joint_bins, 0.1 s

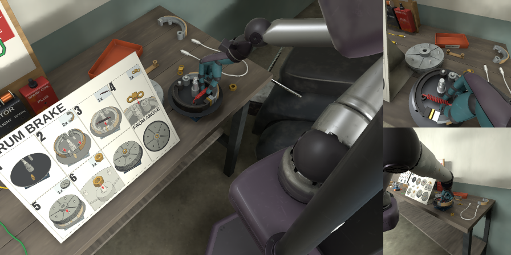R joints 70 68 83 117 -59 39 27, 460 54 76, -30 39 -87, 93 33 -17, 0, tips 15 34 124, 17 55 125, 6 44 71, -10 40 63, -21 39 57. Torso joints 637. Base. Camera -120 406 843, 50 -26 -82, -47 -89 0

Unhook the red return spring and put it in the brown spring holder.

130 126 134 127 133 133 128 1 128 128 128 128 128 128 128 128 128 128 128 128 128 128 127 128 128 128 128
